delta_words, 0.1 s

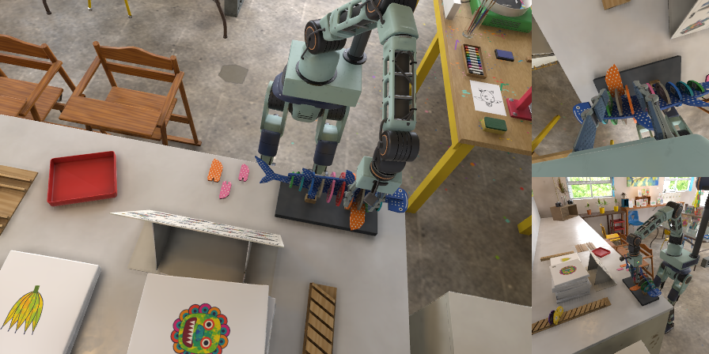R 341 905 523, 0 100 6, -98 -1 17, 56. Base. Camera 1100, 7 83 55, 100 -9 0

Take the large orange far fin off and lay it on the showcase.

R right 17 down 2 near 2 tipaway 0 B500500500
